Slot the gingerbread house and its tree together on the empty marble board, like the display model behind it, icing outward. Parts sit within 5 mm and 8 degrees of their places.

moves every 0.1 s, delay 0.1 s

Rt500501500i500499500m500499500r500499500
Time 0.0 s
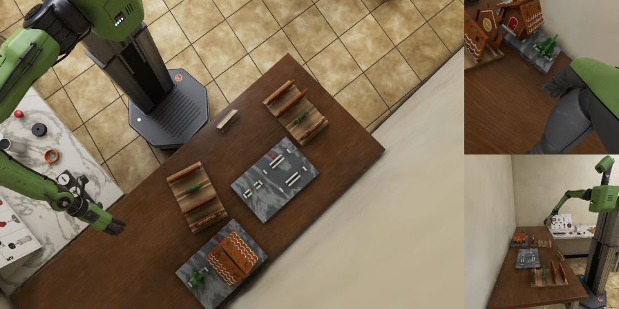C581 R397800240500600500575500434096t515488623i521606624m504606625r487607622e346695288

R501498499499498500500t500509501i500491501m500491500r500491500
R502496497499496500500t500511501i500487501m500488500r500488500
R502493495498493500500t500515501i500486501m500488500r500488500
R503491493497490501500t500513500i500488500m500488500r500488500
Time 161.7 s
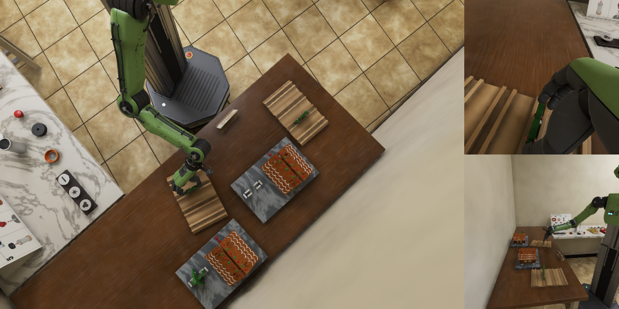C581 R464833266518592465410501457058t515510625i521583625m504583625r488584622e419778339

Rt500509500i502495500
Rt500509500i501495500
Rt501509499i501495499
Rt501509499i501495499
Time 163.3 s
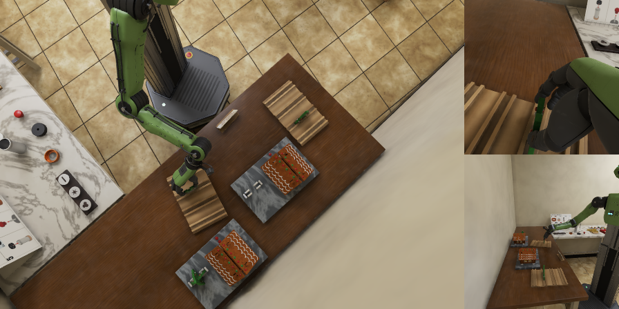C581 R464826266516592463410499457040t514527625i525579625m504583625r488584622e418776337

R499467491498505503500
R496469480498507502500
R493473473498509501500
R492477472499509501500
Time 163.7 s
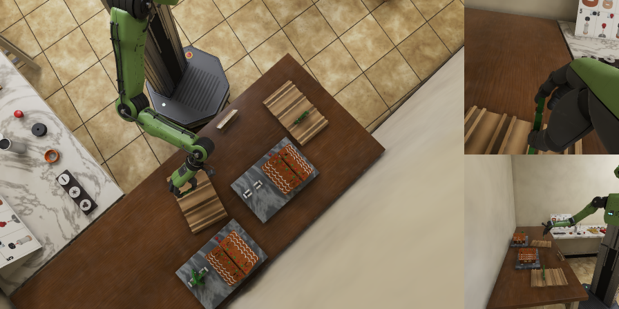C581 R463813261510591460407494464040t514527625i525579625m504583625r488584622e422771331

R492480477500508500500
R493483484499506500500
R495485490499504500500
R497491496
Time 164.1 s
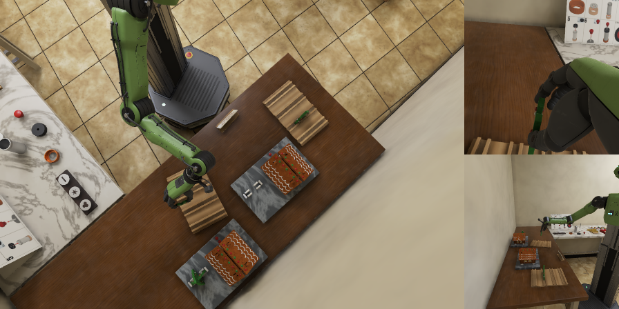C581 R460805252505591458403494475040t514527625i525579625m504583625r488584622e427767327

hold
hold
hold
B500500504
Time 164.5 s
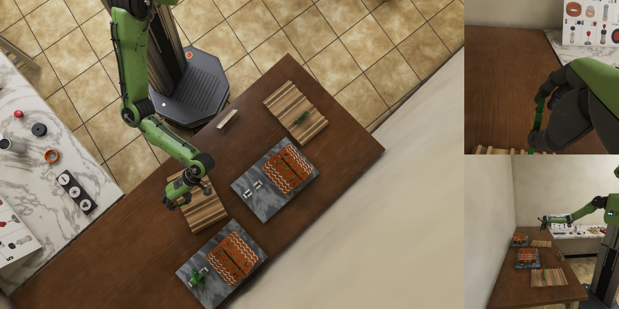C581 R459804251505591458403494476040t514527625i525579625m504583625r488584622e427766327

B500500515
B500500531
R502500501 B500500548
B500500560
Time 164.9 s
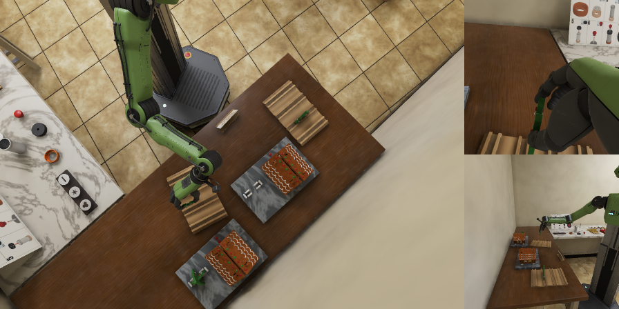C581 R474804253508591459405494468040t514527625i525579625m504583625r488584622e436766327

B500500569
R501499501 B500500572
B500500571
B500500566
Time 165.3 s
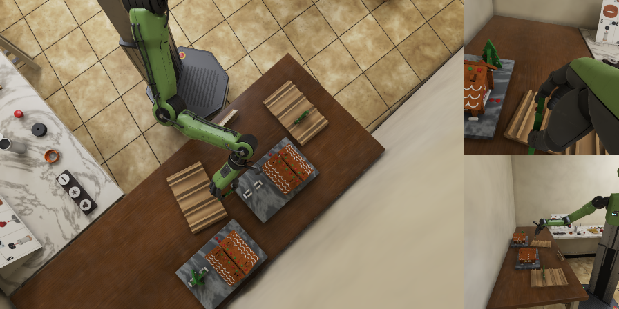C581 R512804266517591461414494449040t514527625i525579625m504583625r488584622e459766329

B500500557
B500500544
R499500500 B500500528
R498500499 B500500512
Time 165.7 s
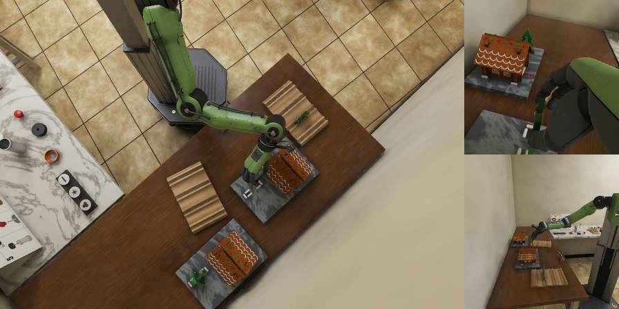C581 R535804278521591464422494438040t514527625i525579625m504583625r488584622e474766334

R498500498
hold
hold
hold
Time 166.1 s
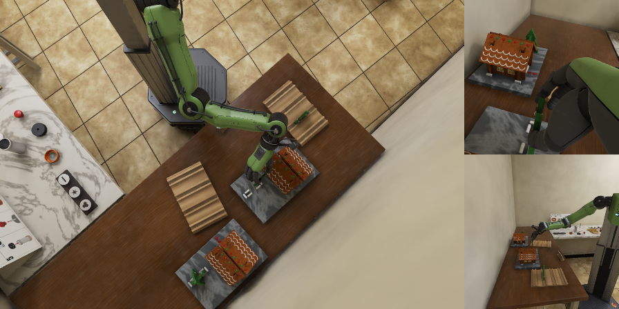C581 R535804278522591464422494438040t514527625i525579625m504583625r488584622e474766334

hold
R496505494501503501500
R491511487501506501500
R489519481500508499500
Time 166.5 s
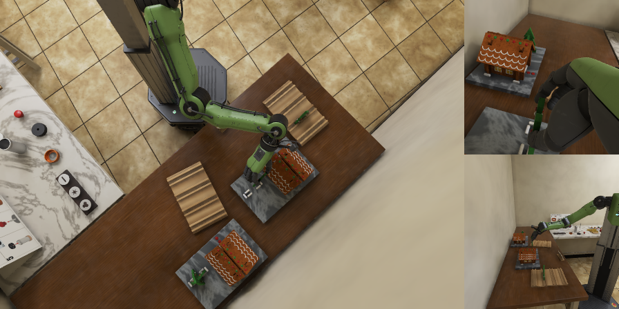C581 R533806275519591464419494441040t514527625i525579625m504583625r488584622e475766334

R489525480499507496500
R492531484500505496500
R494532491501502496500
R497528496501500497500
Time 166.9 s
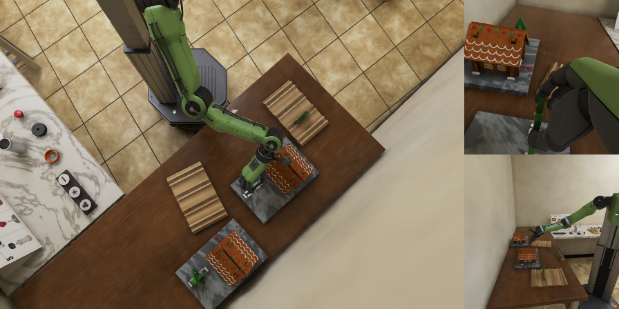C581 R530818269521590463415498447040t514527625i525579625m504583625r488584622e477767335

R498520499500499498500
R499511500
hold
R500500500500500500500
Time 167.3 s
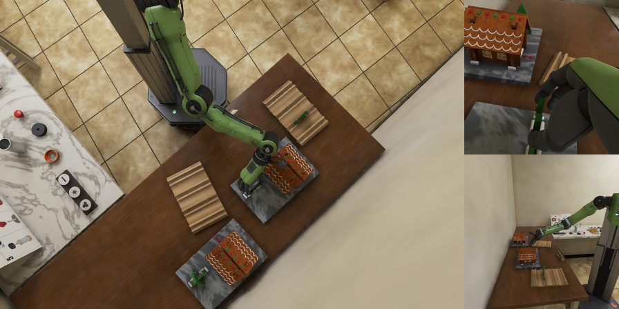C581 R529824268524590463416500446040t514527625i525579625m504583625r488584622e476768336

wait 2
R500500501500499500500
R500500501500498500500
R500501501499497501500
R501501501499496500500
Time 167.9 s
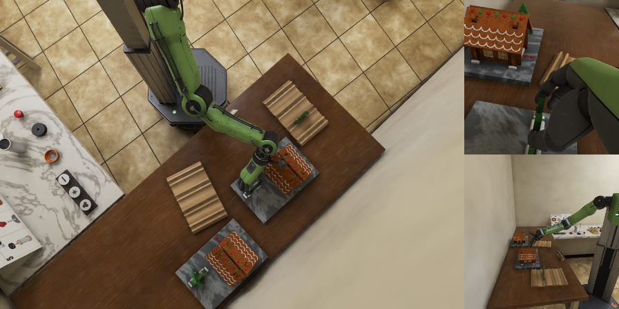C581 R529824268524590464417500444040t514527625i525579625m504583625r488584622e476769336

R501502501500497500500
R500504501500497500500
R500506501500497500500
R500507501500497500500
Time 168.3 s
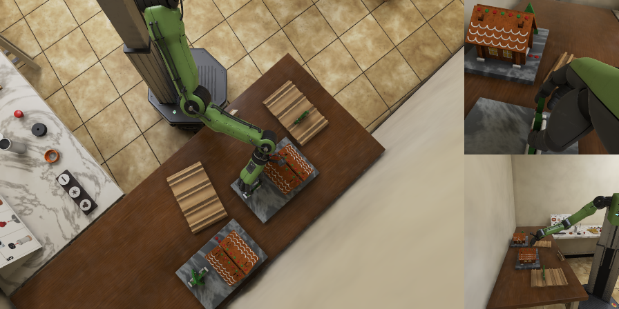C581 R529826269526590464420499440040t514527625i525579625m504583625r488584622e474770337

R500508501
R500509500501499499500
R500509500
R500508500501500499500
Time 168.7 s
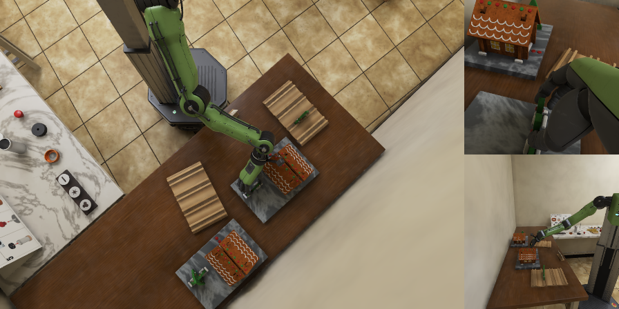C581 R529830269527590466421501439040t514527625i526580625m504583625r488584622e474770337

hold
R499504500
hold
hold
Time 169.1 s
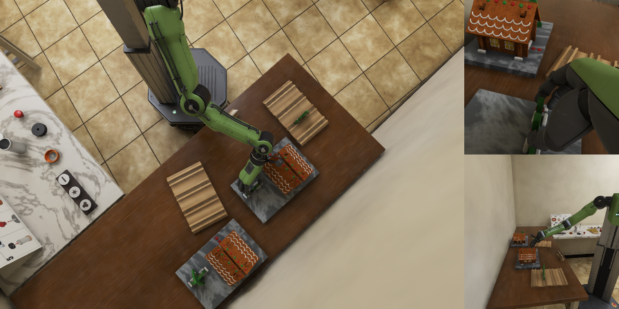C581 R529831269528590466421501439040t515527625i525580625m504583625r488584622e474771338

Rt500507499
hold
hold
R500499501500500501500
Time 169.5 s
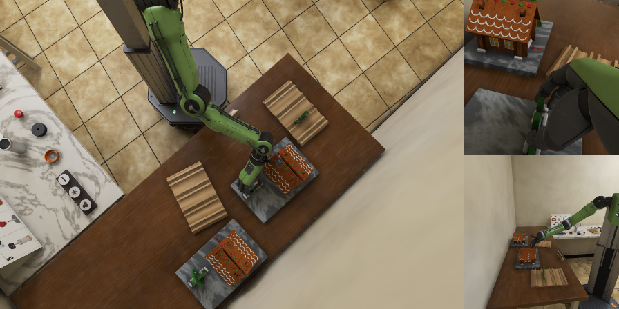C581 R529831269528590466421501439040t515527625i525580625m504583625r488584622e474771338

hold
R499498501500499502500
hold
hold
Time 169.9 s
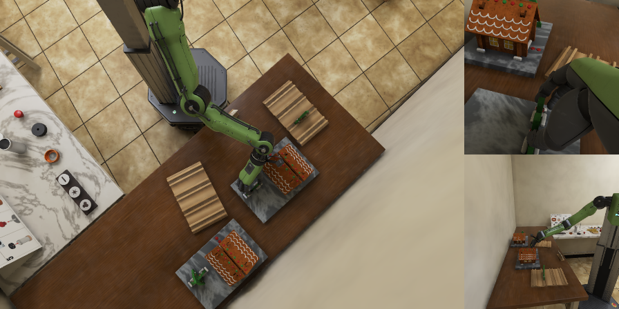C581 R529830269526591467421500439040t515527625i525580625m504583625r488584622e474771338

hold
R499499499500500501500
R498499499501500501500
hold
hold
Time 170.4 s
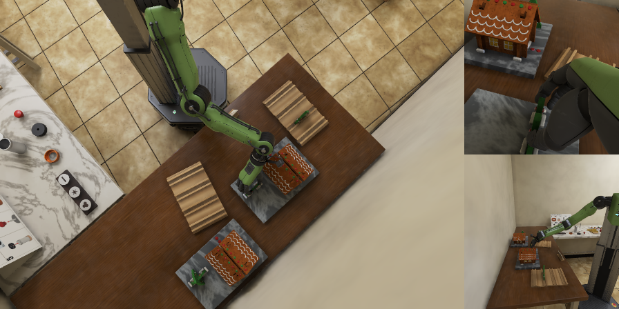C581 R529830269525591467421500439040t515527625i525580625m504583625r488584622e475770337

R500500500500500500500
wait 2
R500493501499500501500
R501486501499501501500
R501483501499501502500
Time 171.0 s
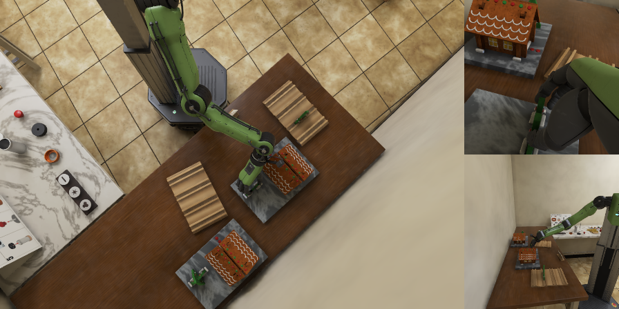C581 R529829269524591466421499439040t514527625i525580625m504583625r488584622e474770337

R502485501
R501491501499500501500
hold
hold
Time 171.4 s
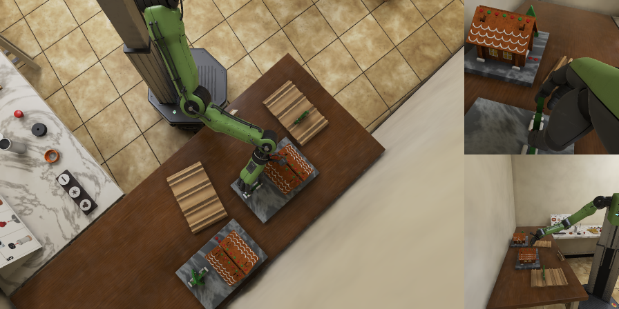C581 R529824269523591465420497440040t513527625i525580625m504583625r488584622e474769336

hold
hold
hold
R501500501
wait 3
R500500500500501499500
R500500500500502499500
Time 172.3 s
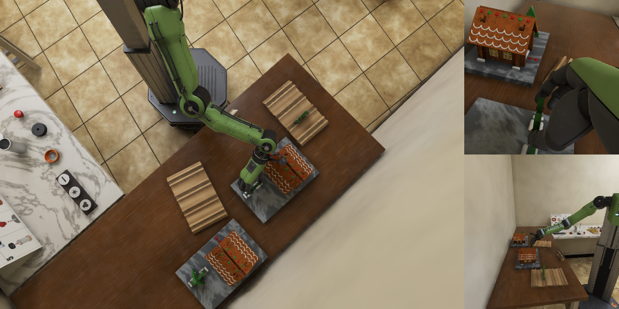C581 R529824269523591465420497440040t513527625i525580625m504583625r488584622e474769336

R501500500500503498500
R501501500500503498500
R500502500500503498500
R500502500500503499500
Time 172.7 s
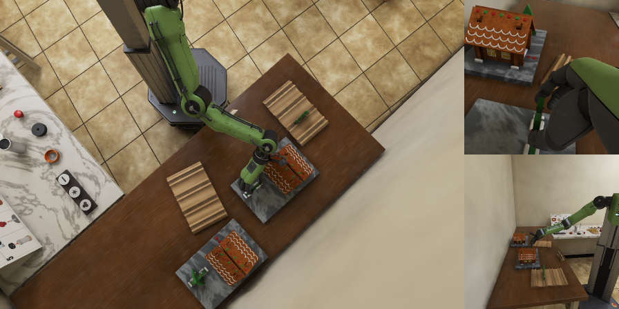C581 R530824269524590464418499443040t513527625i525580625m504583625r488584622e476769336

R500503499500503499500
R500504499500502498500
R500505500500502498500
R499507500
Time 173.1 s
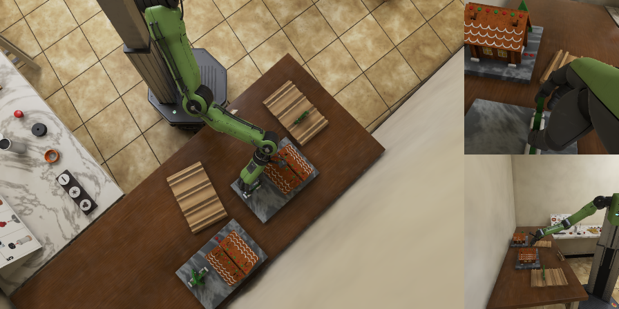C581 R530825269524590464416501446040t513527625i525580625m504583625r488584622e477769337

R499508500501501499500
R499508500
R500508500501500499500
R500508500
